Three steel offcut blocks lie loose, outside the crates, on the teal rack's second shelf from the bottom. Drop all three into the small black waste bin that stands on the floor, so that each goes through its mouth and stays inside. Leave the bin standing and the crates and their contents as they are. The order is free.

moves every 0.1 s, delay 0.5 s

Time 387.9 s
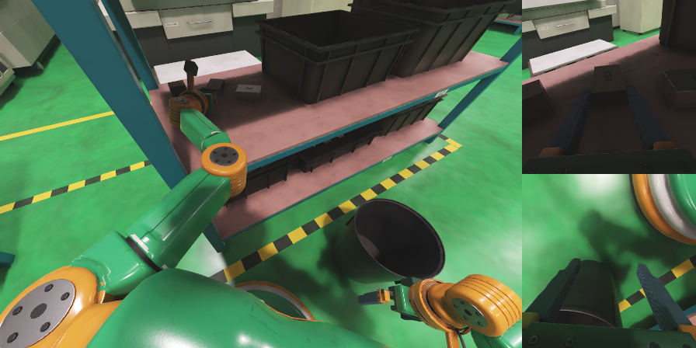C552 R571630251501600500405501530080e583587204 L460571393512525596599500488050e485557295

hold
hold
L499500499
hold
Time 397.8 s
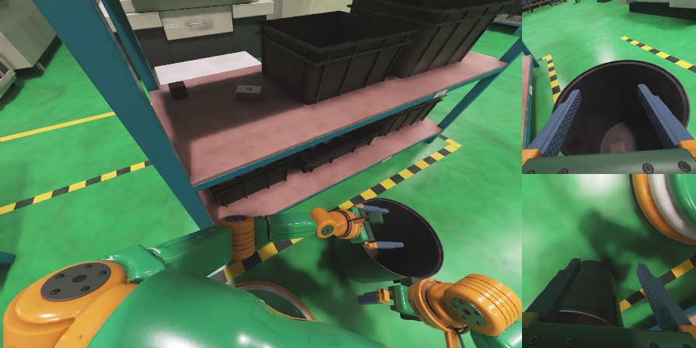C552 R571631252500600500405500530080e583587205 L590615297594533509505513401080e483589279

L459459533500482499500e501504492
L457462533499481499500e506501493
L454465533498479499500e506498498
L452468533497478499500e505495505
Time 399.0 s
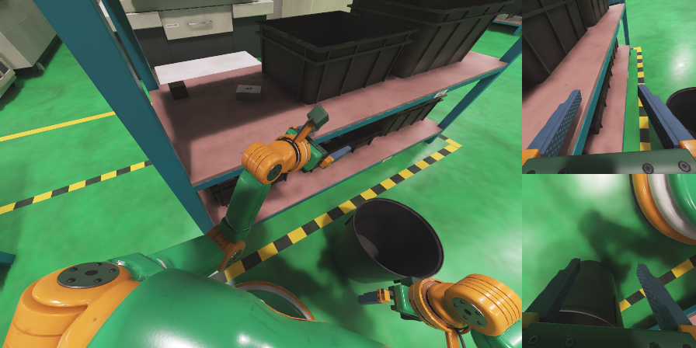C552 R571630252500600500405500530080e583587205 L538567337567530568568511428080e481592277

L440489530499475497500e501487511
L439491530500475497500e501487510
L438494529501476498500e500489509
L438496528502476499500e500489508
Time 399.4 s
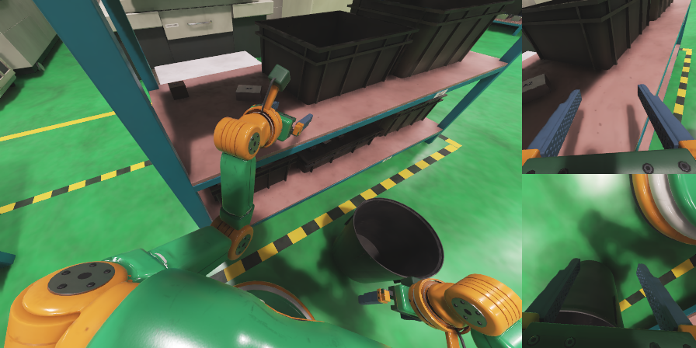C552 R571630252501600500405500530080e583587205 L514559351540533586590505456080e484586282

L439499528502477499500e502488507
L439501528503479500500e502487507
L439504527504480501500e501487507
L440506526504481501500e501483508
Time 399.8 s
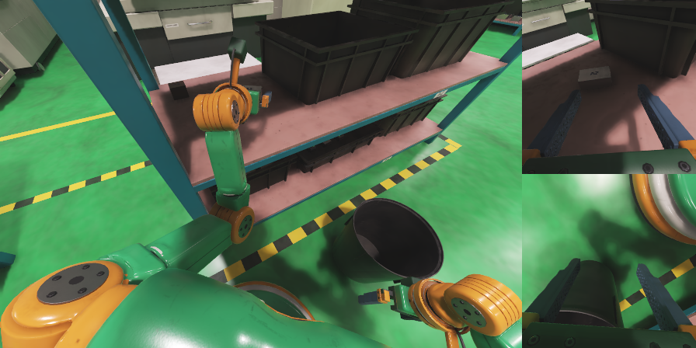C552 R571631251500600500405500530080e583587205 L488555364509534594600500490080e484580287

L445509523504483502500e500482508
L451510521504486503500e499479508
L461509517504489504500e498480508
L472507513503493503500e497481507
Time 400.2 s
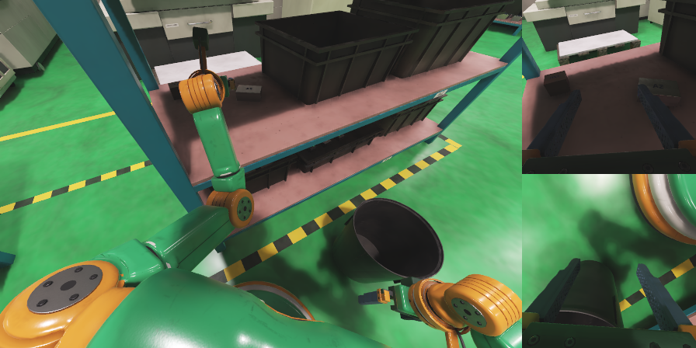C552 R571630251500600500405500530080e583587205 L461556377480532593598498522080e484574291

L485504507502496502500e498488504
hold
hold
L501499500
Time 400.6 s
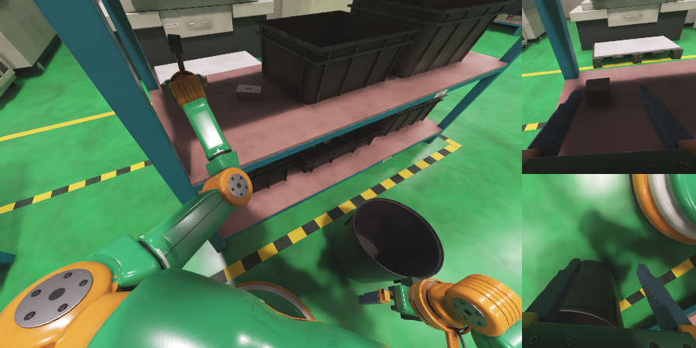C552 R571630251501600500405501530080e583587205 L438560387458527587590498544080e483565295

L500500501
L499504504500501500500
L498509508e495497503
L496513512500501500500e493493504
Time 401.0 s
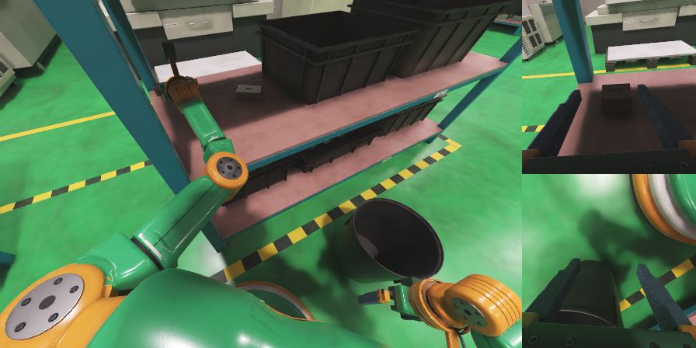C552 R571630251501600500405501530080e583587205 L433562390453524585587499548080e483562296

L496514514500502501500e490491506
L496513512e490490506
L498510510500502500500e491486506
L498508508e491487505
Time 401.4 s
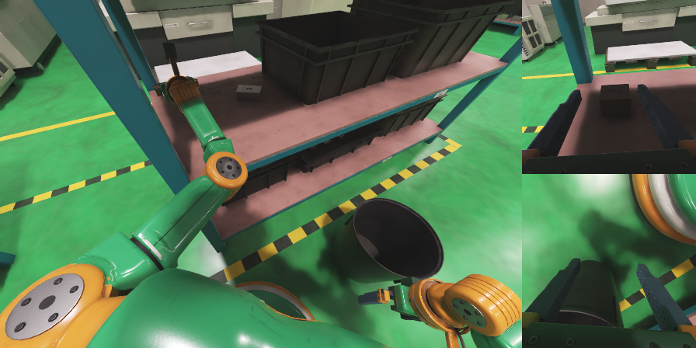C552 R571630251501600500405501530080e583587205 L432563391454524585588500548080e481562297

Re500500500 L499505505e493486504
L500502503e496490502
L501500501e498496501
hold
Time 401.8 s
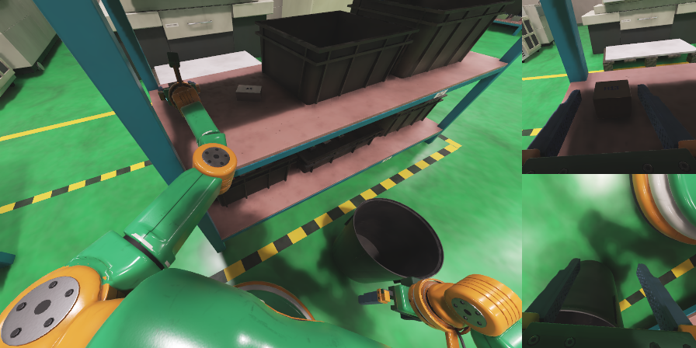C552 R571630251501600500405501530080e583587205 L431568397455523586589501546080e477557299

L500500499500500500460
L500500499500500500460
L500500499500500500460
L500500499500500500490
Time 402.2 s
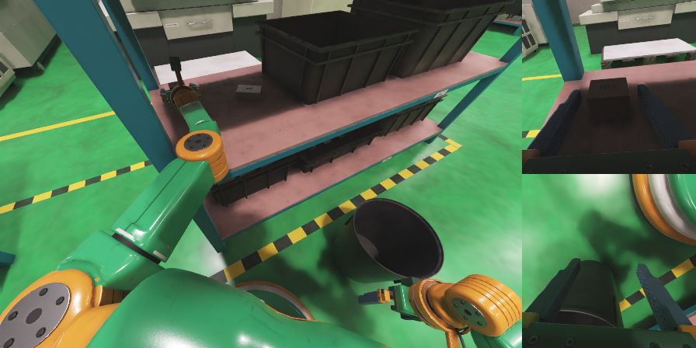C552 R571630251501600500405501530080e583587205 L431570399456523587589500545080e475553300

L500500499500500500490
L500500499500500500490
hold
hold
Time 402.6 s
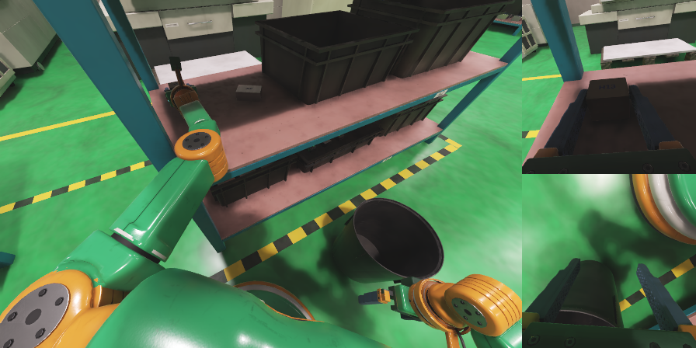C552 R571630251501600500405501530080e583587205 L431570400456523587589500545050e475553300

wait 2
L505495502503501501500
L512489505506503502500
Re500500501 L519481506508506503500e506509497
L525476505508509505500e507520496
L533474503507514506500e507526495
L539474501504517507500e506523493
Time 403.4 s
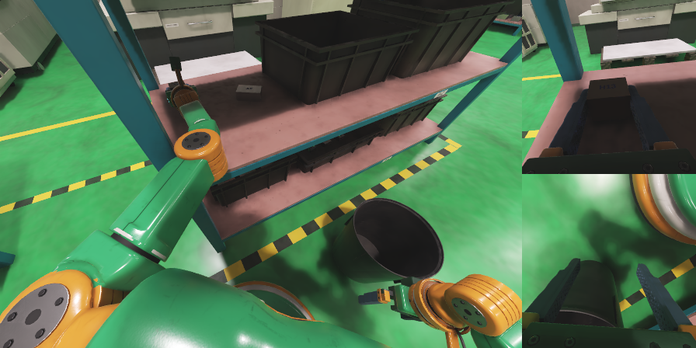C552 R571630251501600500405501530080e583587205 L432570400457522587590500544050e475553300

L541477497501518507500
L537481493498517507500
L535484489496517507500
L534487485495517507500
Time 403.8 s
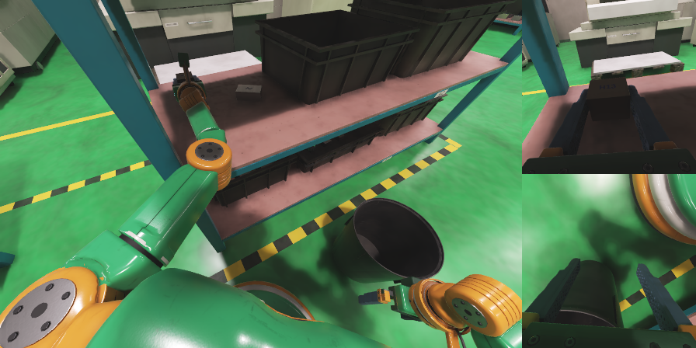C552 R571630251501600500405501530080e583587204 L442563402468511594595501532050e478560298

L533490482495517506500e502506497
L534493479494517506500e498510498
L535497475493517505500e496512498
L538499471493516505500e496512498
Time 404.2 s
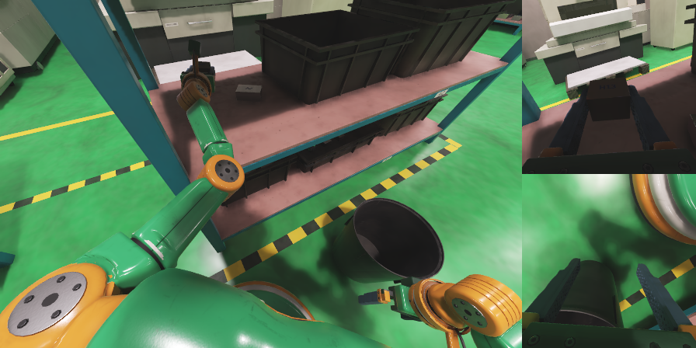C552 R571630251501600500405501530080e583587204 L459555400492513599599512506050e481564296

L541501467494516504500e496515496
L543503464494516503500e496517495
L544505463496516503500e496517494
L545506463497516503500e498516492
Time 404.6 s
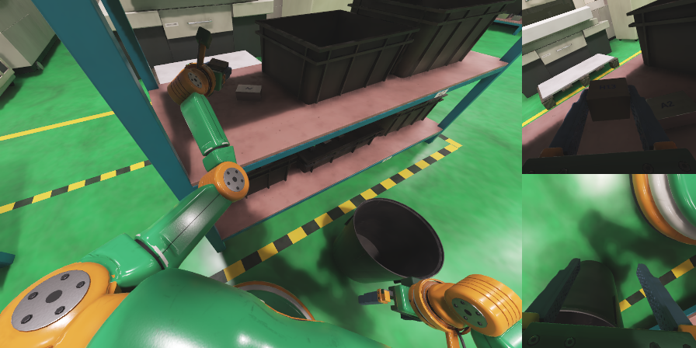C552 R571630251501600500405501530080e583587205 L474553390516523596596520479050e482568294

L546505464499516502500e500516490
L546504464501515501500e500516490
L546504465502515500500e502515489
L547504466503516500500e501513489
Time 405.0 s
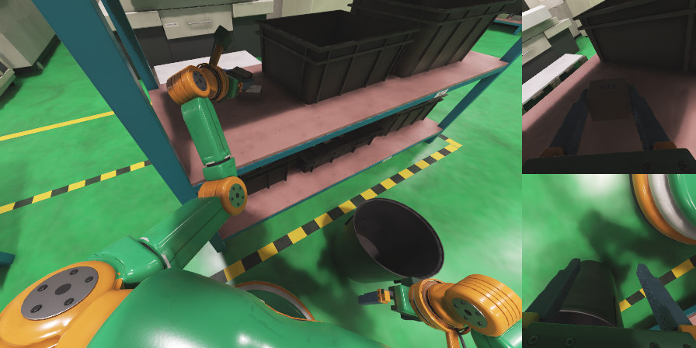C552 R571630251501600500405501530080e583587205 L493555375536532588587523456050e481575292

L547505467503516500500e502512488
L546507467503515499500e499513489
L546509468503514499500e499513488
L546512468502514498500e497513489
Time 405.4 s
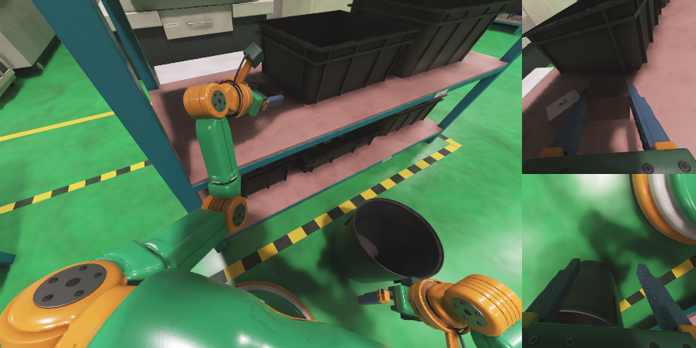C552 R571630251501600500405501530080e583587205 L513557359554532578574526438050e481582287

L544515468502513498500e499512487
L543518469502513498500e501512485
L543519470501513497500e498510488
L542521471500512497500e494508494
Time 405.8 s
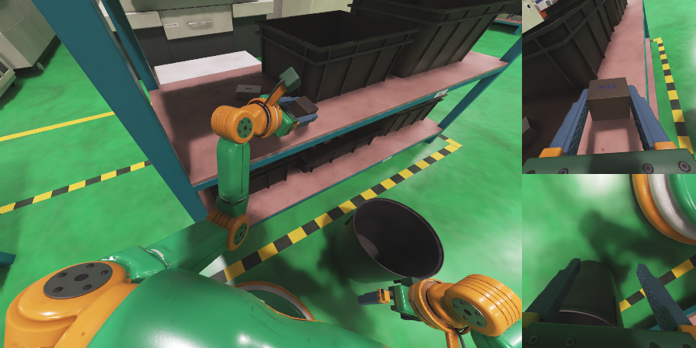C552 R571630251501600500405501530080e583587205 L534561345570529566559529425050e482588282

L540523471500511497500e494506495
L539525471499511497500e497504495
L538526472499511497500e500502497
L536528472498510498500e502499500
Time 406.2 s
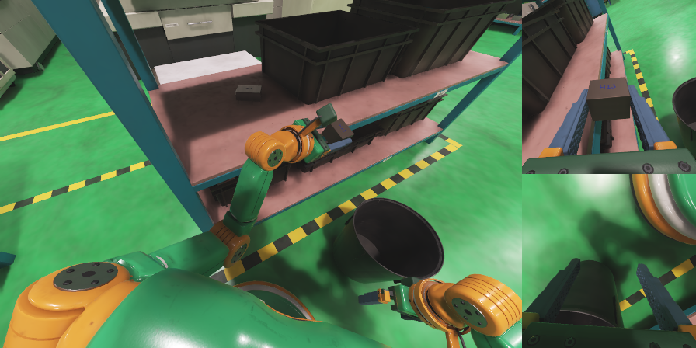C552 R571630251501600500405501530080e583587205 L554569332582526551544530415050e482592276

L535530472497510498500e503497503
L534531472497510498500e506494505
L531534473496509499500e508490507
L527535474495508500500e511486508
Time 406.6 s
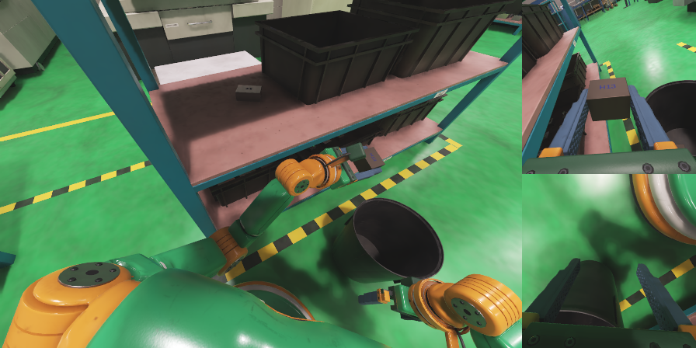C552 R570631251501600500405501530080e583587205 L572581319590523536530528409050e481594274

L520534478494506500500e511485508
L513531482494505501500e512484508
L506523489495503501500e510486508
L503515494496501501500e508486508
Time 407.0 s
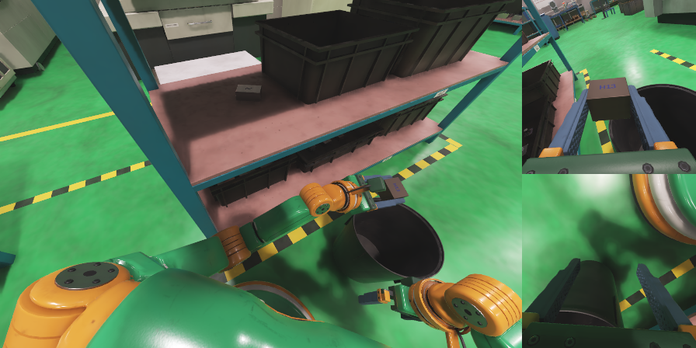C552 R570630251501600500405501530080e583587205 L588596306595522521516522404050e483592275

L502513493496500501500e510480510
L499513498497500501500e511478509
L495514502497499502500e509485505
L495511499497500502500e507491501
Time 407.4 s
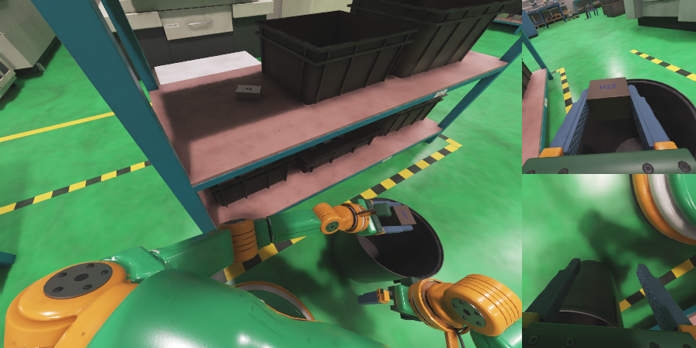C552 R570631251501600500405501530080e583587205 L595610298596525512508514401050e488586278

L498505499e505496498
L499500500e502499499
hold
hold
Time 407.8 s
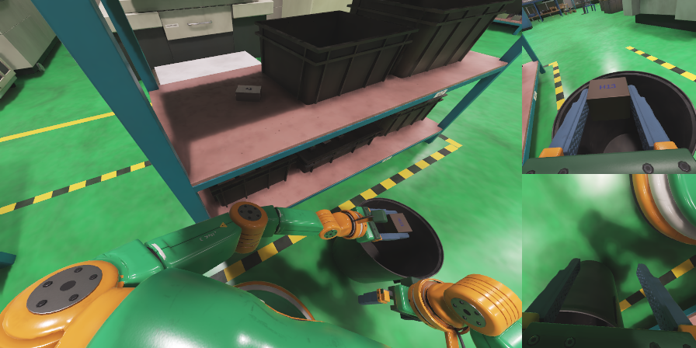C552 R570631251500600500405500530080e583587205 L595617297596527510508509401050e492578281

L499498499
L499499499500500499530
hold
hold
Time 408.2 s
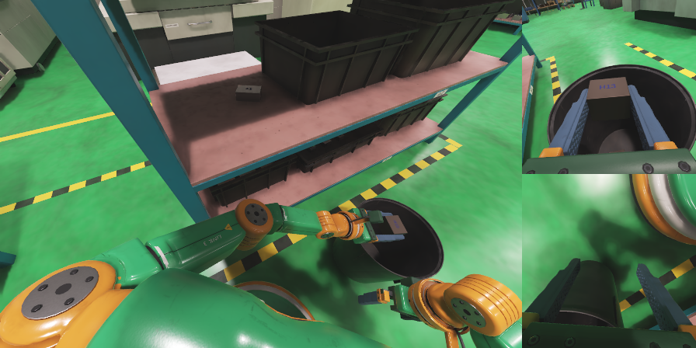C552 R570631251500600500405500530080e583587205 L594619296595528510508508401050e493577281

hold
hold
L497493504500499500500
L495483510
L493473516502499498500
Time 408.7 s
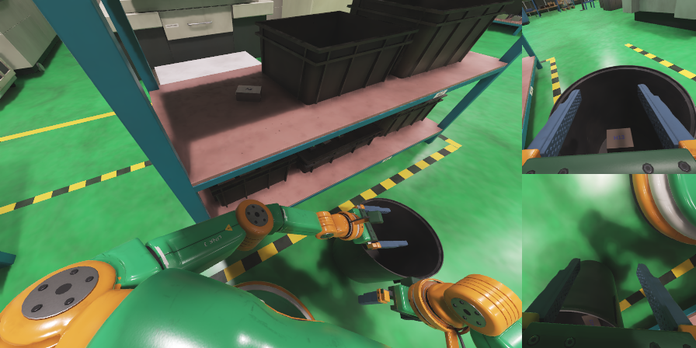C552 R571631252501600500405501530080e583587205 L594618296596528510508508401080e493578281

Re501500500 L492467519503500496500e485490520
L495468515503502495500e484506512
L497478516503501496500e489520499
L495483518503500497500e495517492
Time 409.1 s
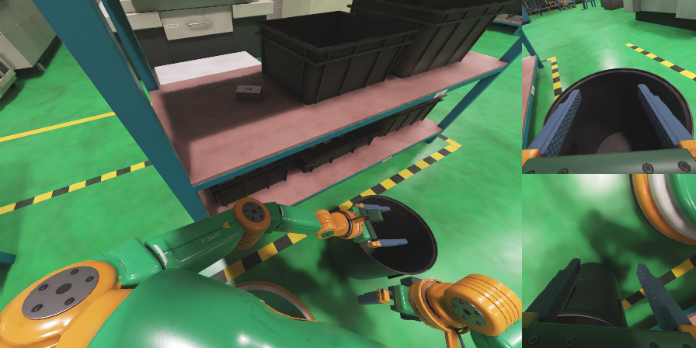C552 R571631252500600500405500530080e583587205 L594615299595528511509508401080e491577283

L495485516502501497500e498509494
L497480519502501496500
L497473525503501495500
L497473525503501495500
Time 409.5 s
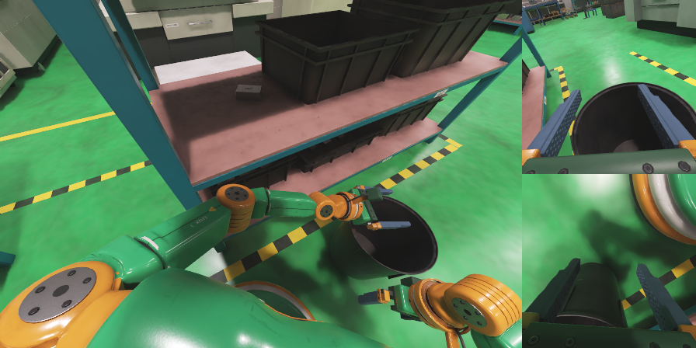C552 R571630252501600500405500530080e583587205 L592603306597523511509512401080e485578288

L496478521502500496500
L497487513
L499495506
L500498501
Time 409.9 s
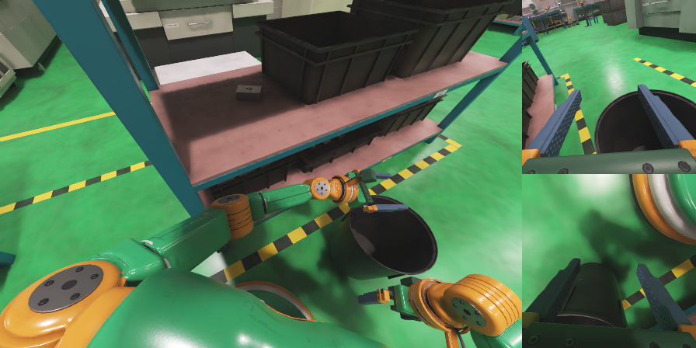C552 R571631252500600500405500530080e583587205 L590595315598518510507514401080e486579286

hold
hold
L497486507506499507500
L494473515511497514500
